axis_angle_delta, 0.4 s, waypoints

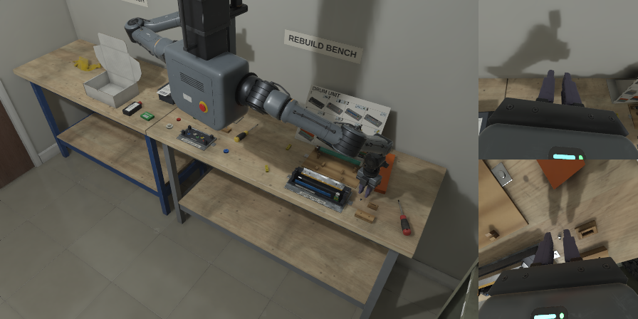R 368 -588 36, 0 0 -100, -9 -100 0, 23. L 484 380 423, 77 0 -64, 0 -100 0, 18. Base. Camera -865 -994 1316, 53 52 -67, 69 -73 -2

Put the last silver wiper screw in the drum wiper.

right position: -0.2 -0.1 -3.1; rotation: -0.02 -0.01 -1.00 1.0
base: 0.0 0.0 0.0
